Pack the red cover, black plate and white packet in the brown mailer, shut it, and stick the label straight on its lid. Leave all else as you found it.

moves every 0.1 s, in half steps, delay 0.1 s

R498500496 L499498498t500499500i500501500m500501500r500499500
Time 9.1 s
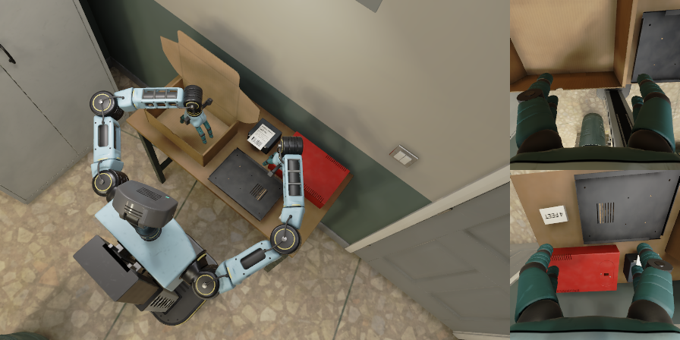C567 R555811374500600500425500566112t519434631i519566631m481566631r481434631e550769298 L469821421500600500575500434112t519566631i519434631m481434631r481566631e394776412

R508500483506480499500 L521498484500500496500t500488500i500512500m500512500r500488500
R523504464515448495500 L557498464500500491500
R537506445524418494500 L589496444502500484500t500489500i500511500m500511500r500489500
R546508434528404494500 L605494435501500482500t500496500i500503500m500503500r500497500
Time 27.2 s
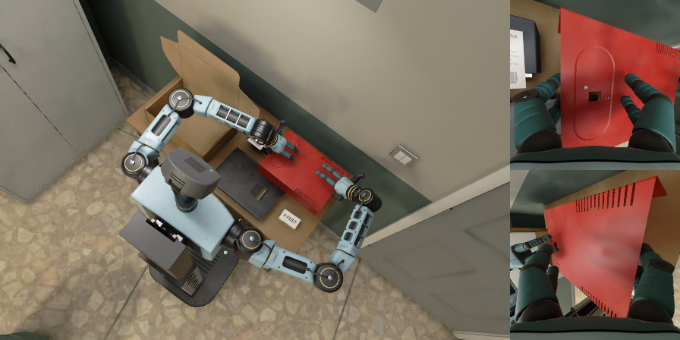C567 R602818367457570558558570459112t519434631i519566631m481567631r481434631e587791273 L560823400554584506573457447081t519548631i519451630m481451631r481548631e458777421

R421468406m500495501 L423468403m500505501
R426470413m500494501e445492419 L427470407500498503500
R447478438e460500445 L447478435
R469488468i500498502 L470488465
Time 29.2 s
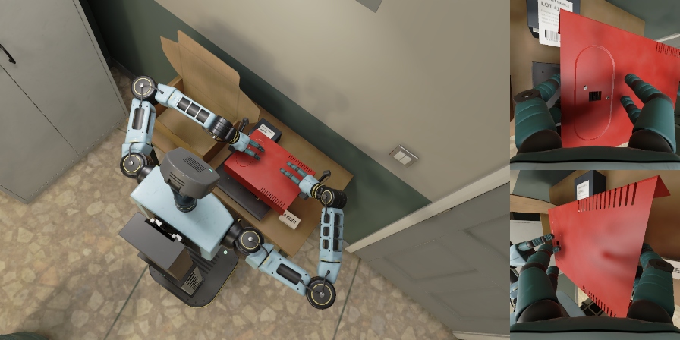C567 R566811368455570556558570459112t519434631i519566631m481565631r481434631e580789261 L524818400555583504572454448081t519548631i519451631m481451631r481548631e427774430

R401488575501500502500m500497502 L404498576499500498500
R400488576502500503500 L403498577m500505500
R401488578 L404500576496498498500
R403486577e527496607 L406502574496498498500
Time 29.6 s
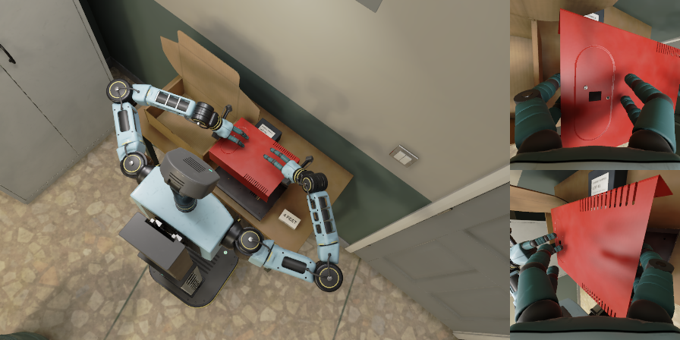C567 R550809381455569556558571460112t519434631i519566631m481567631r481434631e587790274 L508818413557582503572453448081t519548631i519451631m481451631r481548631e404779428

R404482576i500497502e521488613 L407506573496498495500
R404482576504500502500 L407510573495500494500
R404478576 L409512572494500492500i500503500
R404478576505500504500m500495502 L409516572491500492500
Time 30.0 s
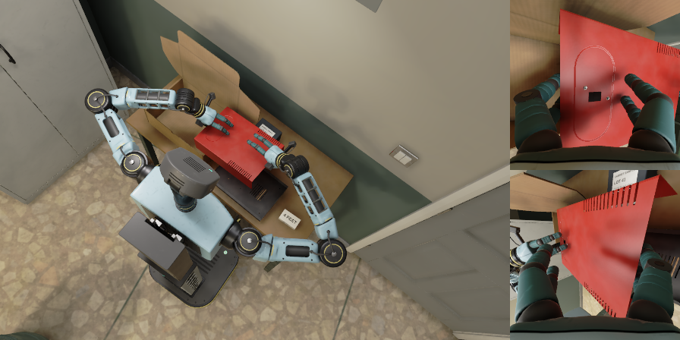C567 R534807394454568557557572461112t519434631i519567631m481567631r481434631e591788293 L492819426560580501570449450081t519548631i519451631m481451631r481548631e385785420

R405476577 L411518571490500490500
R407476576504500505500 L412520570491500487500m500506501
R409478575504502505500i500495502 L415522570491500487500
R410480574505502504500m500494502e459474607 L418526568491498487500
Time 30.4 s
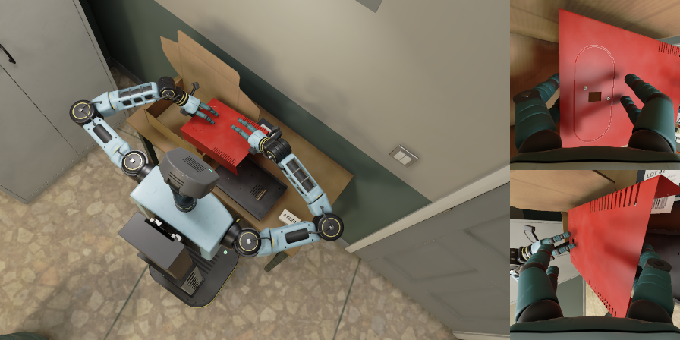C567 R518803407453567557556573462112t519434631i519567631m481567631r481434631e589786314 L477823439565576496566441453082t519548631i519451631m481451631r481548631e373790409

R415486570505502504500i500494501m500494501e455476598 L425532563492498489500
R421490568505500504500e456480585 L431538558492498489500
R429498562505500504500 L439544552492500489500m500507501
R434504559505500504500m500497501 L446550548489500488500i500504501
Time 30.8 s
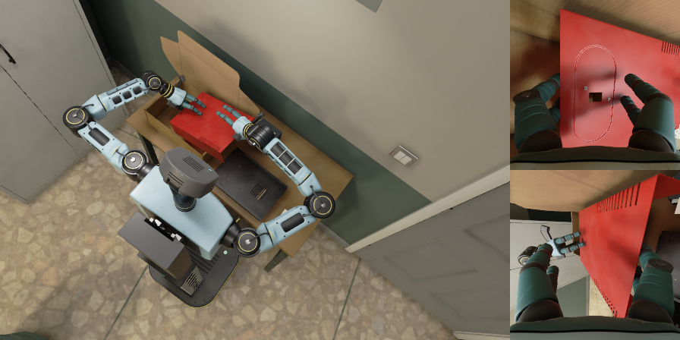C567 R503801420451565559555575463112t519434631i519564631m481564631r481434631e582781331 L464829450571570492561434457081t519548631i519451631m481451631r481548631e368791403

R440510554505502504500i500498501m500498501 L452556543489500488500
R445514550m500499501 L457558539492498489500
R456520542504502505500m500499501 L467558532493498490500
R467524532504500505500i500498501m500499501 L475556523494500492500m500506501
